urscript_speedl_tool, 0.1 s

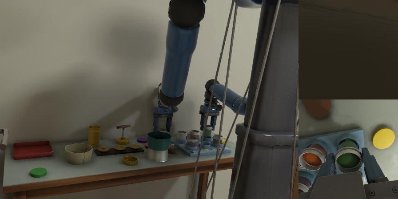R 342 406 1422, 0 100 0, 90 0 44, 53. L 103 436 1431, 0 100 -1, 90 0 43, 66. Base. Camera 488, 2 19 98, 100 -8 0

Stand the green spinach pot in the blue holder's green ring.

speedl(in_tool([-0.001, 0.001, 0.062, 0.00, 0.00, 0.00]), a=5) # right
rq_move(128) # right
speedl(in_tool([0.001, -0.004, 0.027, 0.00, 0.00, 0.00]), a=5) # left
rq_move(126) # left
set_base([0.000, 0.000, 0.00])
